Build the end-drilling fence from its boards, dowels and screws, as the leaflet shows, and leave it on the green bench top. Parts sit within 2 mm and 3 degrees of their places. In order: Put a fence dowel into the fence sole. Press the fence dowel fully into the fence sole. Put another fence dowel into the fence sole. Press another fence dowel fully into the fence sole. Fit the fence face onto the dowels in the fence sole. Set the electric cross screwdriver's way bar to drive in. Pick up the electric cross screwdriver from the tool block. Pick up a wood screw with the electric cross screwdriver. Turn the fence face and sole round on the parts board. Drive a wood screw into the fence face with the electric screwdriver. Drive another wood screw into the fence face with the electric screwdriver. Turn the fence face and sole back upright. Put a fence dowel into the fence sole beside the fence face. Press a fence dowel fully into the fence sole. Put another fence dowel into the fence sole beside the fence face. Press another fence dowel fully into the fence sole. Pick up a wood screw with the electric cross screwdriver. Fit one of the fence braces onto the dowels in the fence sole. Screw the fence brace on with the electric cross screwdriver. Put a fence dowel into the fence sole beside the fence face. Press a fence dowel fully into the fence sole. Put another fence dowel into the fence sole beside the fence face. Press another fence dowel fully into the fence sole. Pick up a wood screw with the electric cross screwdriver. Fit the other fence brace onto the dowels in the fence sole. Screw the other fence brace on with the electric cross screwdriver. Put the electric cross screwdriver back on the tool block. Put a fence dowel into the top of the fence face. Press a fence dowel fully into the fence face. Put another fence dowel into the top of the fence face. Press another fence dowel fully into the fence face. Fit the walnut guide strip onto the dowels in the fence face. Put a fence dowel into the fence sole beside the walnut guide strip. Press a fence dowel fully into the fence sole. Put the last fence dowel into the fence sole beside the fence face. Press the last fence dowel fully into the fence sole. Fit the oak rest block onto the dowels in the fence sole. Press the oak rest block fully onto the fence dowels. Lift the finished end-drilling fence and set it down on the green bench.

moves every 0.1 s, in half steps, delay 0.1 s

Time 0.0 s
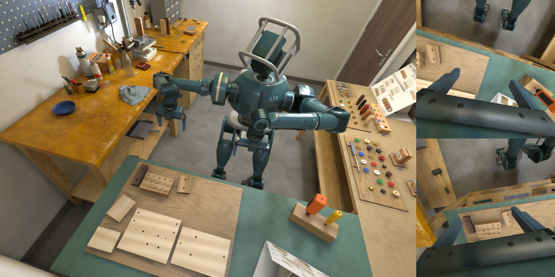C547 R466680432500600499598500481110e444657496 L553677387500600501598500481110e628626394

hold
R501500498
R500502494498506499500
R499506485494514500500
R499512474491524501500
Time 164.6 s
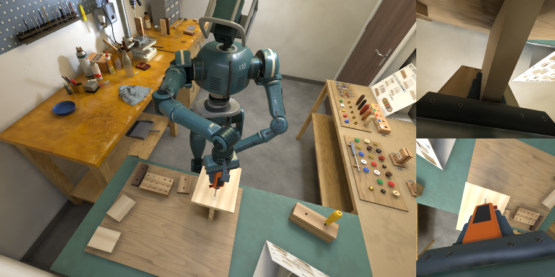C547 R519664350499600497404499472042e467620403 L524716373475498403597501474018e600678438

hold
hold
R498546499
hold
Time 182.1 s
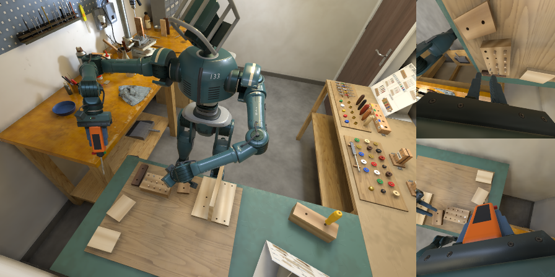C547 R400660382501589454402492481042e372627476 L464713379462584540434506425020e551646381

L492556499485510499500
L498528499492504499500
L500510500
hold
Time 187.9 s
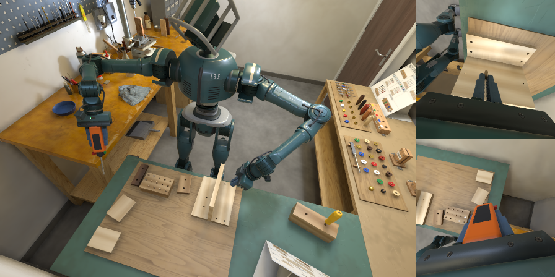C547 R400660382502589454402492481042e372627476 L539711373454588513472500404006e619634408

L478584562
L482566549
L487544534500498500500e489512489
L494522517
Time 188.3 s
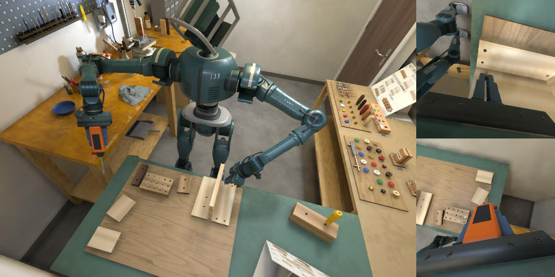C547 R400660382502589454402492481042e372627476 L535727385454588513474500404006e618640407

hold
L500500500
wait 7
L502500501
hold
hold
L500500500
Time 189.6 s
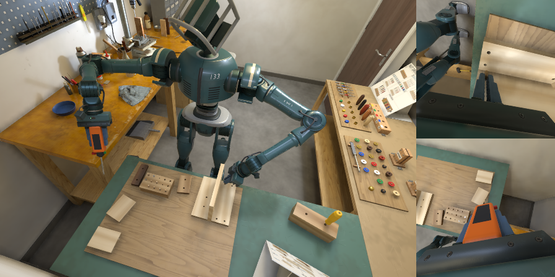C547 R400660382502589454402492481042e372627476 L534729386454588512474500403006e618640406

hold
L501502503
L502506505499500497500
L504510506500500496500
L502512505500500496500
L503516503
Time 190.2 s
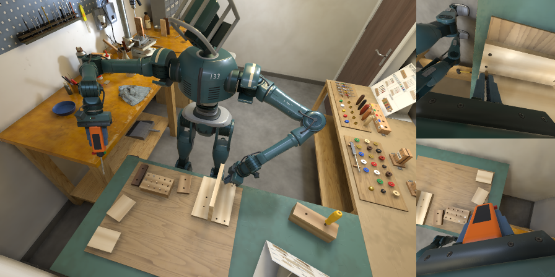C547 R400660382502589454402492481042e372627476 L535730387456589512474500403006e617641406

L502520501
L502520501
L500516500
L500512500
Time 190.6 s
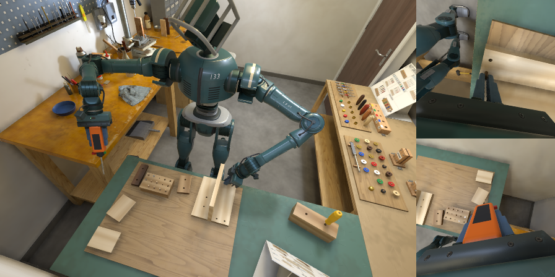C547 R400660382502589454402492481042e372627476 L535734387456589512474500403006e616642405

L503510499
L502510501
hold
hold
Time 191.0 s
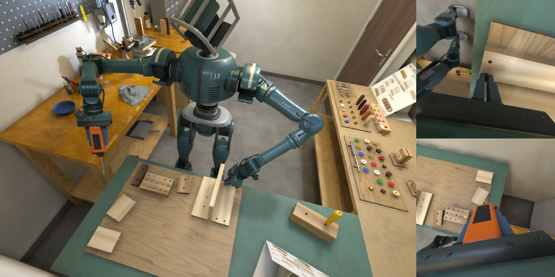C547 R400660382502589454402492481042e372627476 L535735387456589512474500403006e616643405

hold
L500500500500498500514
hold
L500498500500500500500
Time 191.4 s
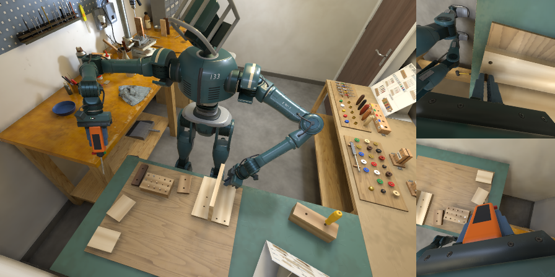C547 R400660382502589454402492481042e372627476 L535736387456589511475500403013e616643405

hold
hold
hold
L498496499
L496484500
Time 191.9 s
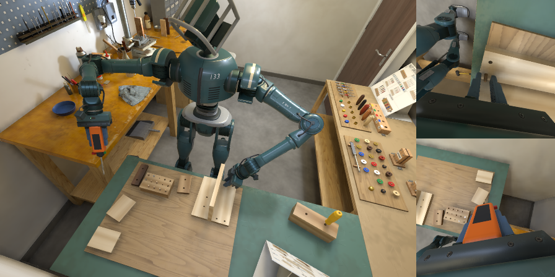C547 R400660382502589454402492481042e372627476 L535736387456589512475500403020e616643405

L493474502
L491474496
L491480490
L492494486
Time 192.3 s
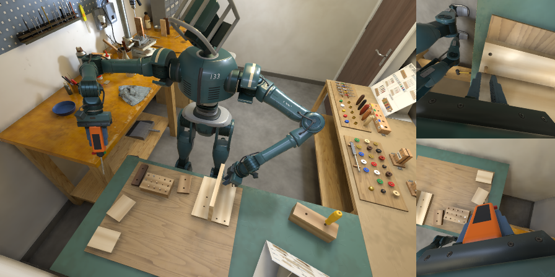C547 R400660382502589454402492481042e372627476 L533730386456589512475500403020e616641405

L495508485
L498520489
L500526496
L501528498
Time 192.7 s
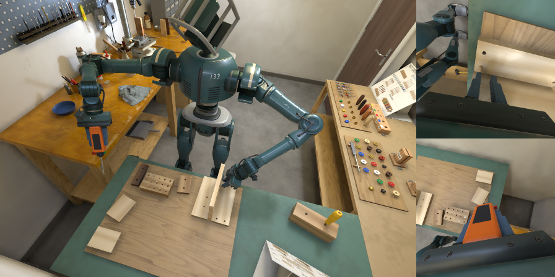C547 R400660382502589454402492481042e372627476 L533732384456589512475500403021e615642403

L503532499
L503530499
L502528501
hold
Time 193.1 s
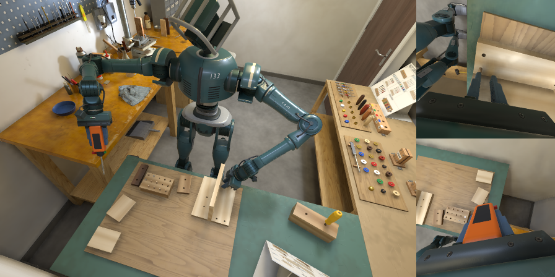C547 R400659383502588453402492481042e372627476 L532734384456589512475501403021e614643403

L502528501
hold
hold
L502516501
L504502501
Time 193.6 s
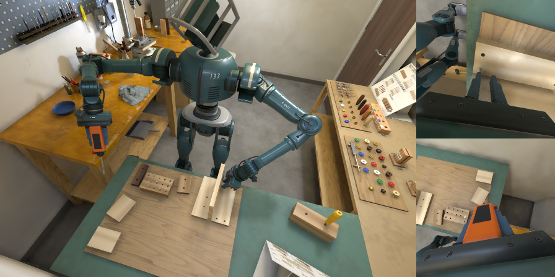C547 R400660383502589453402492481042e372627476 L532734384456589512475501403021e614643403

L506476500e509482505
L514448497497502501500
L533428491496506500500
L554424486496510500500
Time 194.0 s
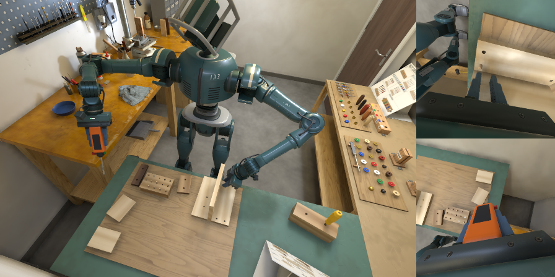C547 R400660382502589454402492481042e372627476 L534728383456589512474500403020e616640405

L565422482492516499500
L565420480487526499500
L555420480483538500500
L536426484478546500500
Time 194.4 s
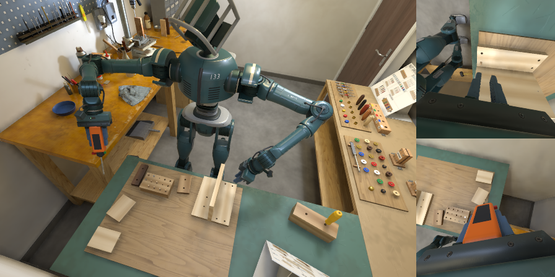C547 R400660382502589454402492481042e372627476 L547712380458590511463494407020e625634416

L516436487477550500500
L499448491477552500500
L483458494475552499500
L472466496475552499500
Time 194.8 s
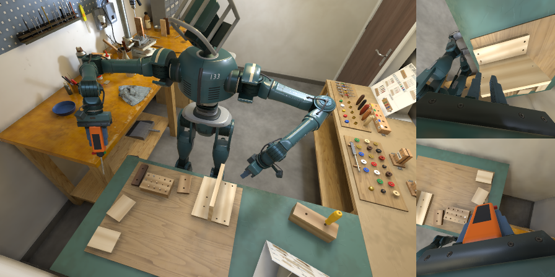C547 R400660382502589454402492481042e372627476 L551697377461592510433480429020e628631420

L460474498475552499500e483490472
L453478499475552499500e478486468
L446484501475552499500
L441488503474552501500
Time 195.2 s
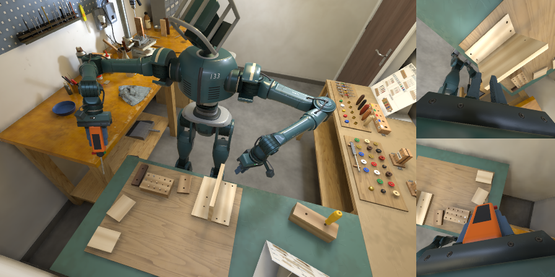C547 R400659382501589454402492481042e372627476 L543691376465594507411470465020e624629414

L434494505476552502500
L427498507477552500500
L421502506475552499500
L414506508474552501500e442492444
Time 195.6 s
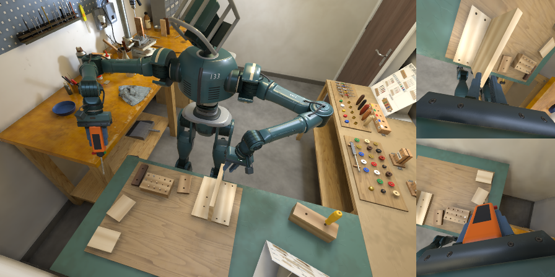C547 R400660382501589454402492481042e372627476 L529689377467594503406467508020e616628404

L406512511474552501500e426494440
L401518514474552501500e416500440
L396522514477550500500
L392524515477548500500
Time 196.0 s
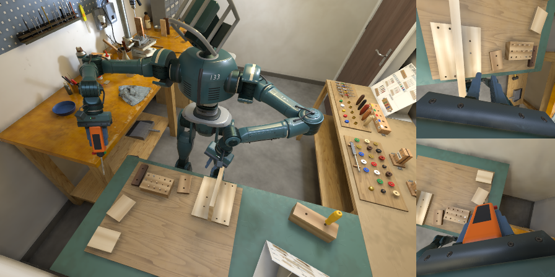C547 R400660382502589454402492481042e372628476 L509692380467594497418473550020e601627391

L391528516477546500500
L390534518478542500500
L393536517482538502500e393516472
Re500496500 L393540517484534503500e391518482
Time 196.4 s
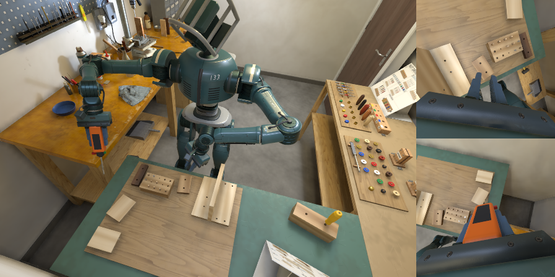C547 R400660382501589454402492481042e372628475 L486698384466594493440484578020e578630381

L395542518485530501500
L399546519487526501500
L399548517489522502500
L401552518489518500500
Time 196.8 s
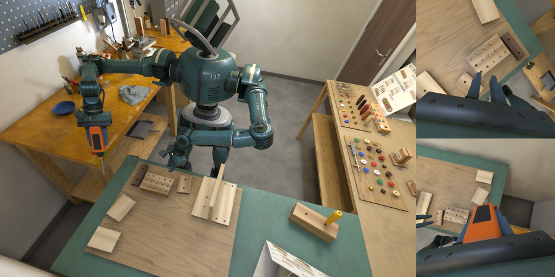C547 R400660382501589454402492481042e372627476 L463707388463593491461493592020e554636379

L405554520492514499500
L412554518496510500500
L432542515497506501500
L454530508497504501500e450516524
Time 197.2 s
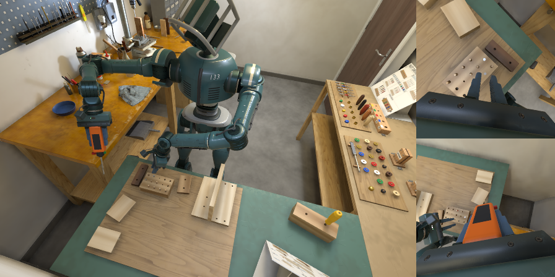C547 R400660382501589454402492481042e372627476 L442719393462592490472498596020e533644385

L478514502e476504512
hold
hold
hold
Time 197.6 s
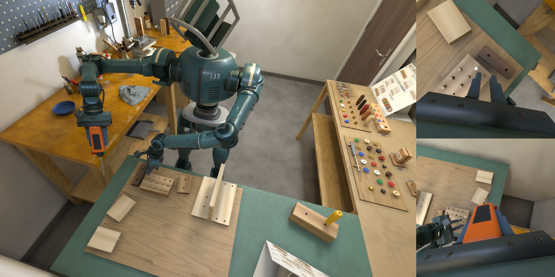C547 R400660382502589454402492481042e372627476 L436722394462592490474500597020e527647388

hold
L500500500
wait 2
L500508500
L500516500499500502500
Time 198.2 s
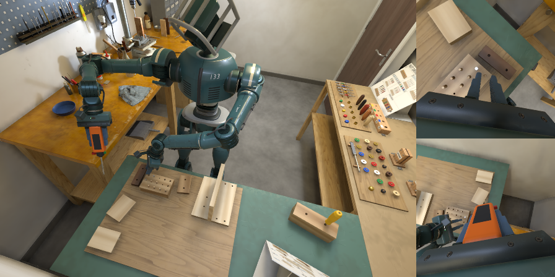C547 R400660382502589454402492481042e372627476 L436723394462592490474499596020e527647388

L497524501499500504500
L497530501
L499532502499498502500
L500528500
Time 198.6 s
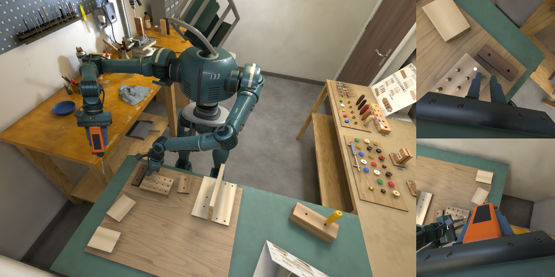C547 R400660382502589454402492481042e372627476 L435728394460591490474499596020e527650389

L500520500
L501512498
L500506500
hold
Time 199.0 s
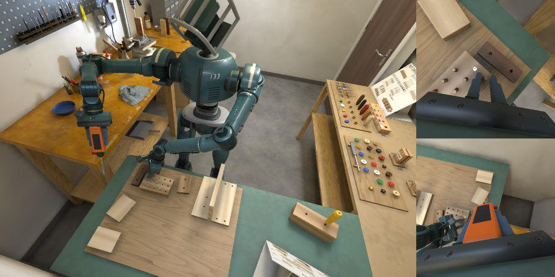C547 R400660382502589454402492481042e372627476 L435732394459591489473500596020e526653390

hold
L502504501500500500480
hold
hold
hold
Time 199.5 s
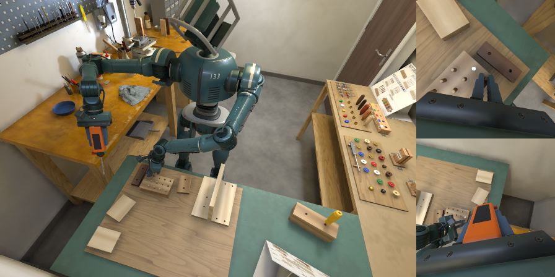C547 R400660382502589454402492481042e372627476 L435732394459591489473500596007e526653390

hold
hold
L501492498
L501478498
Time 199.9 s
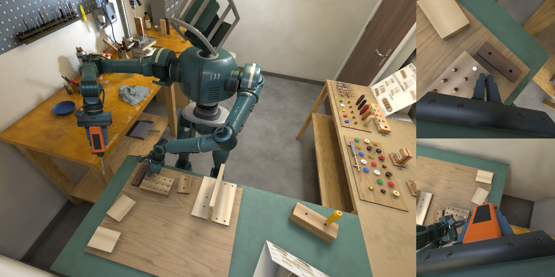C547 R400660382502589454402492481042e372627476 L435732394459591489473500596006e526653390

L500448500
L502424501
L504404500499502497500
L510392495499504497500
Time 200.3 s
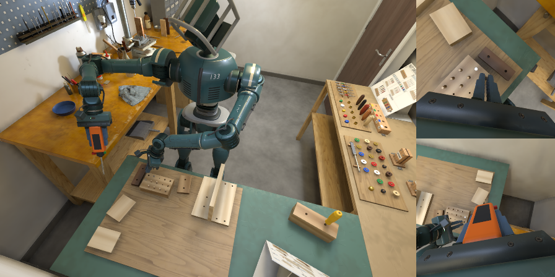C547 R400660382502589454402492481042e372627476 L435719394460591489473500596006e528647388

L530392490498510493500e529428479
L548402486498518489500e540426479
L572418480497526486500
L591436475496532481500
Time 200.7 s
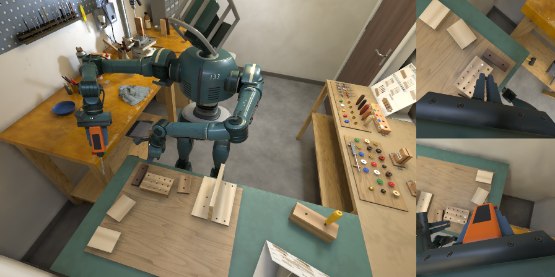C547 R400660382502589454402492481042e372627476 L443697391464593491483503598006e534632383

L604454473499538480500
L612466474501542479500
L618478476503546482500
L621486480504548484500
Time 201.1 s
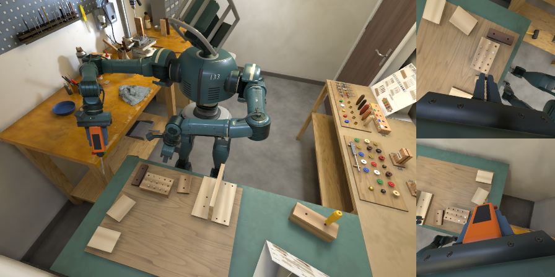C547 R400660382502589454402492481042e372627476 L465687386475597498512505599006e551624380

L623494485508550486500
L624498489509550488500
L623506491511550493500
L624512496512552496500e596512524
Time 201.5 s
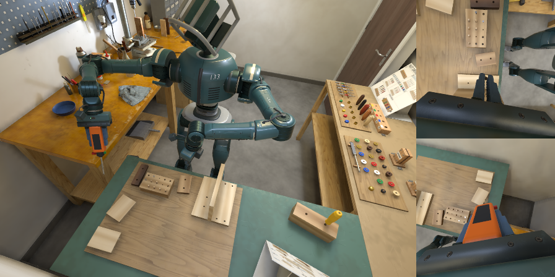C547 R400660382502589454402492481042e372627476 L491686382484598510547499588006e572624381

L622518499515552499500
L621522503516552504500
L616532505514552508500
L613540507515550510500
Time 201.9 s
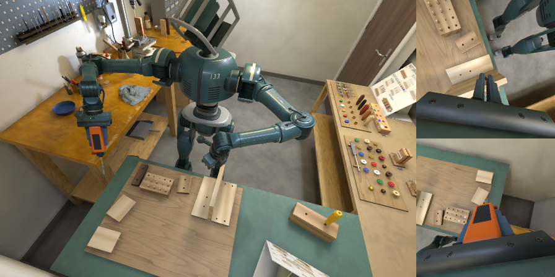C547 R400660382502589454402492481042e372627476 L517689382489596525577493564006e593627387

L603554509514546514500
L591568509511542515500
L570586507510532512500
L549600506507524509500e512530513
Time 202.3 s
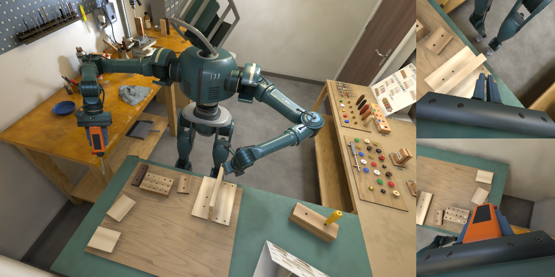C547 R400660382502589454402492481042e372627476 L538702383489592537593497536006e608635397

L528608504502514505500
L513606501500508504500
L504586500
L502558501
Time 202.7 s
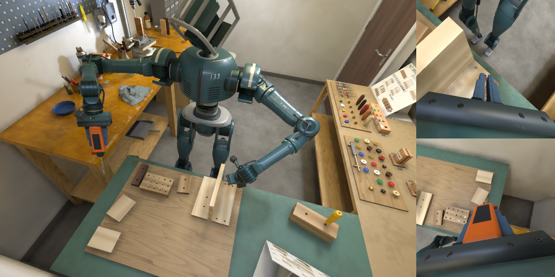C547 R400660382502589454402492481042e372627476 L544725384489590542596500526006e609642398

L500528500
L500508500
L500500500
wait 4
L502504501
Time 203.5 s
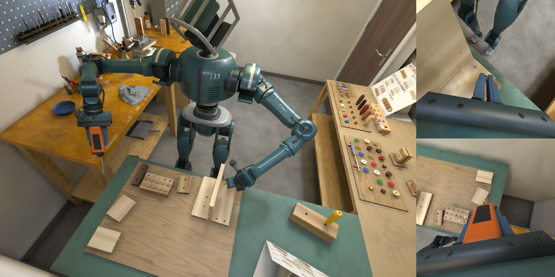C547 R400660382502589454402492481042e372627476 L544730384489591541596500527006e607646397

L504508501
L503514503501500498500
L503516503
L501516503
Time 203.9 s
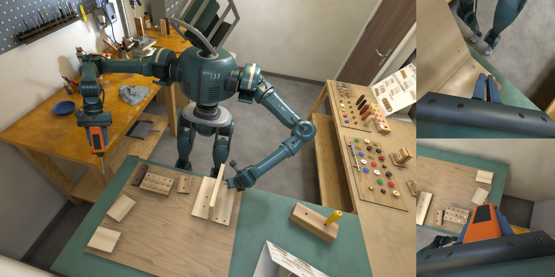C547 R400660382502589454402492481042e372627476 L544732385489590541596499527006e607647397

L500516500
L500514500
L500514500
L500512500
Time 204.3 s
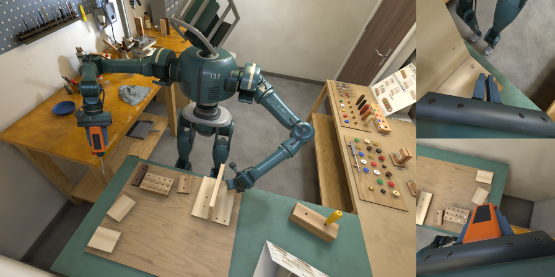C547 R400660382502589454402492481042e372627476 L544735385489591541596499527006e606648397

L499510502
hold
L499508502
hold
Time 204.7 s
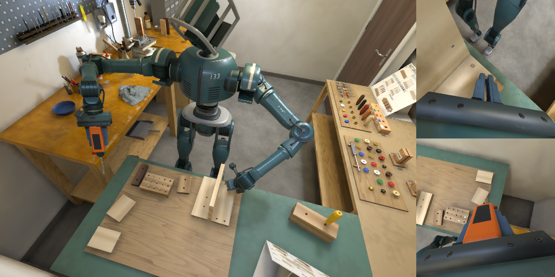C547 R400660382502589454402492481042e372627476 L544736384489591541596499527006e605648397

hold
L500500500
hold
hold
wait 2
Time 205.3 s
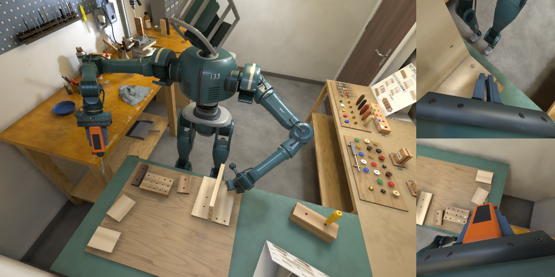C547 R400660382502589454402492481042e372627476 L544737385489590541596499527006e605649397

hold
hold
hold
L499500502500500500514
hold
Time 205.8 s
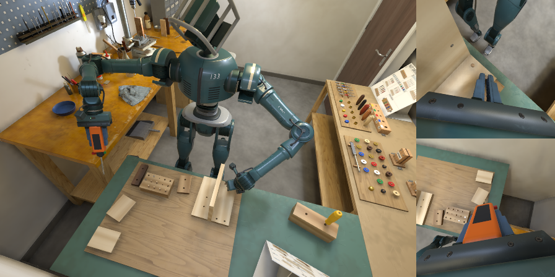C547 R400660382502589454402492481042e372627476 L545736384489591541596499527006e605649397

hold
hold
hold
L500500500498500499500
L501496503493500497500
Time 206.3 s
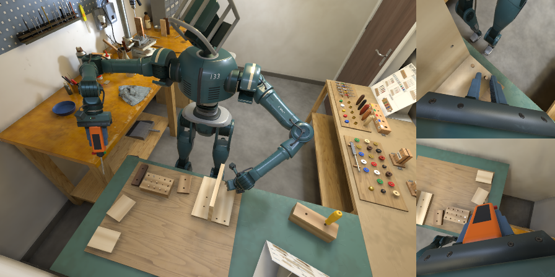C547 R400660382502589454402492481042e372627476 L544736385489591541596499527020e605649397

L501486503481500495500
L502478501469500492500
L508478501461500490500
L512486502459500489500
